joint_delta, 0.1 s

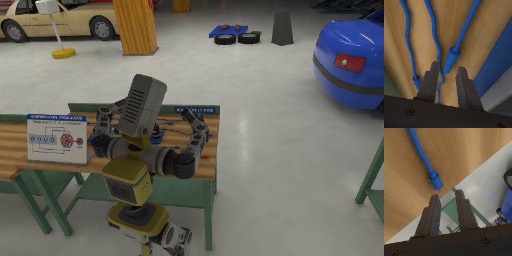R joints 82 -3 -88 40 -136 83 -42, 665 -89 68, 48 -42 -77, 87 12 48, 22. L joints 93 41 -112 41 -103 73 -73, 592 535 64, 11 49 -87, -97 -15 -21, 25. Torso joints 388. Base. Camera -661 -597 1013, 76 35 -55, 38 -92 -6

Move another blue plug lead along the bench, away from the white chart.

R536506540524501555472500 L556513501526499550486500 T499 B500500500
